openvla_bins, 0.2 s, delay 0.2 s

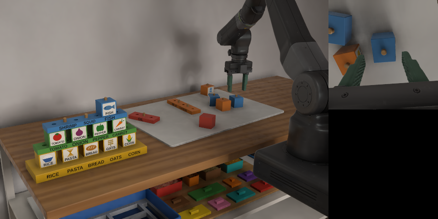R 319 -93 1642, -1 95 32, 94 -10 31, 60. Base. Camera 541, 1 -94 -33

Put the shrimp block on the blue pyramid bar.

128 128 128 128 128 128 139 128 128 128
